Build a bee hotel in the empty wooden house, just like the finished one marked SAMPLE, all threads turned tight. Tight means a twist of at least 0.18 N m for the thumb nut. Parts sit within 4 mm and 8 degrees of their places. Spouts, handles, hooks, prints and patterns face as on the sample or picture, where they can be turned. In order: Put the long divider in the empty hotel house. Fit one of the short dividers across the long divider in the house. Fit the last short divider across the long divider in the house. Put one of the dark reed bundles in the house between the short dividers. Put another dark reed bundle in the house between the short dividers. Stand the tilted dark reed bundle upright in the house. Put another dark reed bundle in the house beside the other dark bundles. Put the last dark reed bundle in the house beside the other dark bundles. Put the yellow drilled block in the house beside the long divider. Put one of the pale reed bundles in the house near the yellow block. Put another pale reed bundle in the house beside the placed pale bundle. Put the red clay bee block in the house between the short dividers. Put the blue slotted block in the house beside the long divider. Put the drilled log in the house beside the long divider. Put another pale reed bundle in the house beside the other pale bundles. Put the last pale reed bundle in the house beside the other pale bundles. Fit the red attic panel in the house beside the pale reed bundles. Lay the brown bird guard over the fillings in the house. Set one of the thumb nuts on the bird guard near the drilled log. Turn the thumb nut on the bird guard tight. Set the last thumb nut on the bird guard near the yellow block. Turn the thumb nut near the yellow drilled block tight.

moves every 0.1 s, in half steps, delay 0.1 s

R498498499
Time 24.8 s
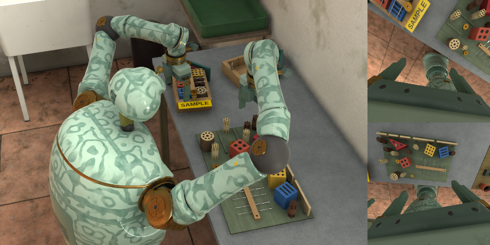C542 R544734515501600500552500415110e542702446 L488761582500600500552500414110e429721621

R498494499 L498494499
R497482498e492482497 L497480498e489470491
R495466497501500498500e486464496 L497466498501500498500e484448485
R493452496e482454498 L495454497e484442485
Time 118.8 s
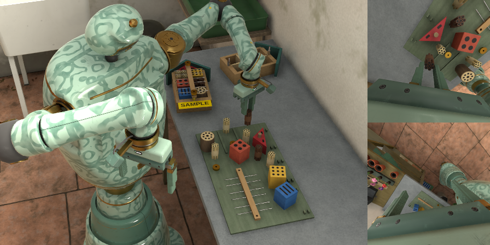C542 R472706432500600500409500542110e404675434 L551785583501600500421500439024e528720651

L506430559500494500500e442480534
L509452585500488500500e423480540
L510474600502484501500e416484540
L512488606502482501500e419488532
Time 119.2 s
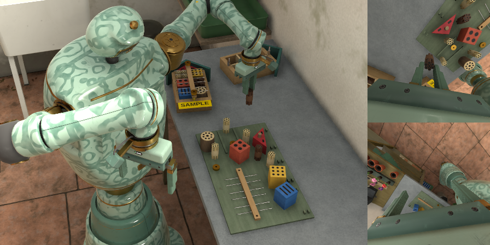C542 R472706432500600500409500542110e404676434 L552772597501600499425500434024e516716658

L512498606500484500500e424494524
L512500606500484500500e430498519
L512500606502484501500e440502515
L512500606502484501500e450500510
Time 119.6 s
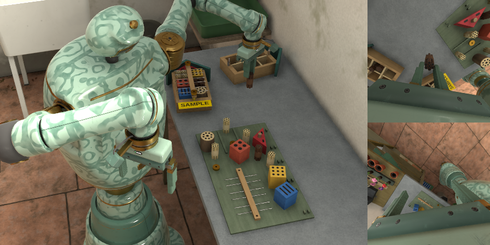C542 R472706432500600500409500542110e404676434 L555771620500600499434499425024e498714664

L513500607503484499500e460504507
L513500607503484499500e468508505
L513500607501486498500e479508503
L513500607501486498500e486510503
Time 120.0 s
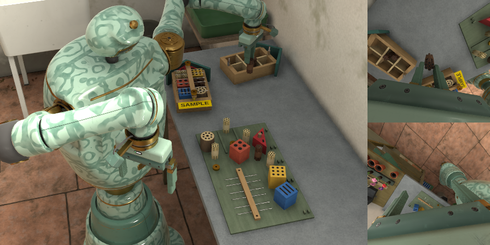C542 R472706432500600500409500542110e404676434 L558771644500600499443499418024e489715666

L513500607503484499500e494508501
L513502607502484501500e507510500
L513504604502484501500e510512499
L511514591503484499500e517516499
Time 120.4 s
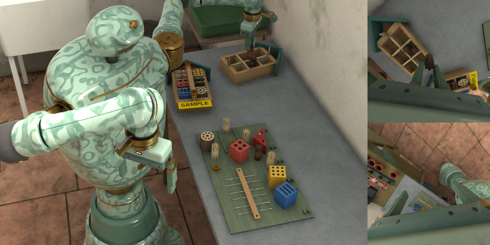C542 R472706432500600500409500542110e404676434 L561772667500600499453499412024e488717666

L509524578503486499500
L509536556
L506544538
L504542519
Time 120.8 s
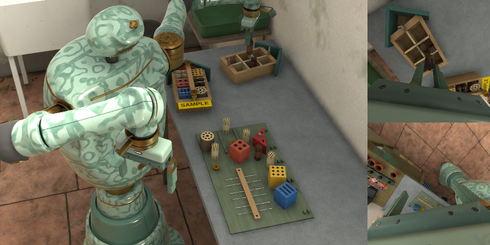C542 R472706432500600500409500542110e404676434 L563778682500600499460499408024e492721666

L503532507501498498500
L502516501
hold
hold
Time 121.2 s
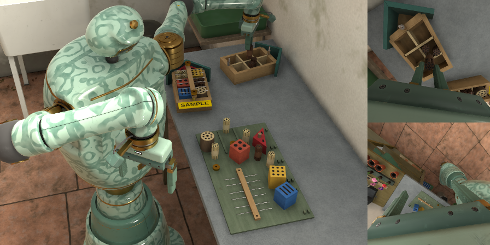C542 R472706432500600500409500542110e404676434 L563784684501600500461500408024e493724666

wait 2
L497502501
L494504501500502500500
L493506500
L496510499
L498510499
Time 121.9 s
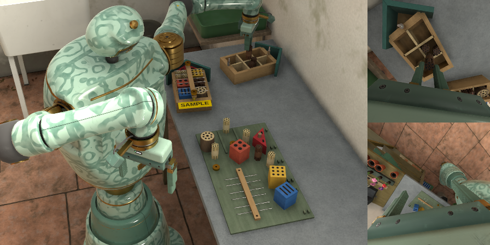C542 R472706432500600500409500542110e404676434 L562785684501600500460500408024e492725666

L500510500
L503510499
L503510499e507512500
L503510499
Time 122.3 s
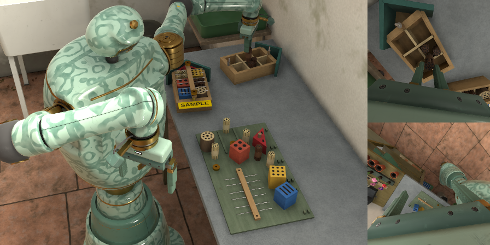C542 R472706432500600500409500542110e404676434 L563788684501600500460500408024e492726666

L500510500
L500510500
L500510500
L500510500
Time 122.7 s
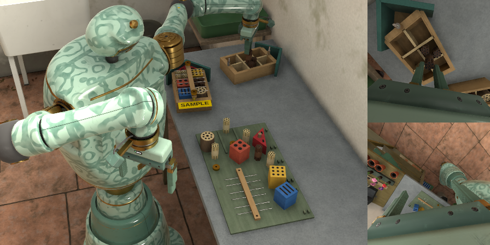C542 R472706432500600500409500542110e404676434 L563790684501600500460500408024e493728666

L498510499
L498508499
L499508502
L499510502
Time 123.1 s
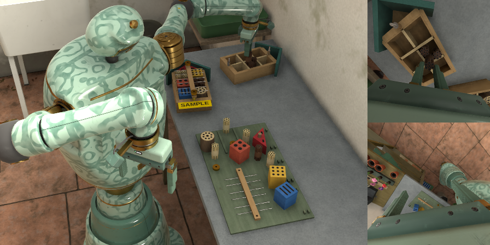C542 R472706432500600500409500542110e404676434 L563792684501600500460500408024e493728666

L500510500
L500510500
L497510501
L497510501
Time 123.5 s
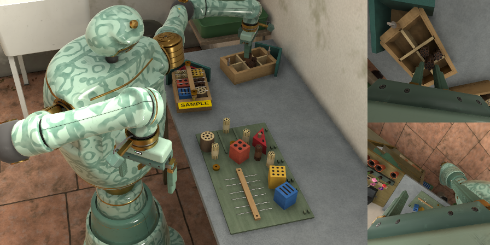C542 R472706432500600500409500542110e404676434 L563795684501600500460500408024e493729666

L499510502
L500510500
L500510500
L498508499
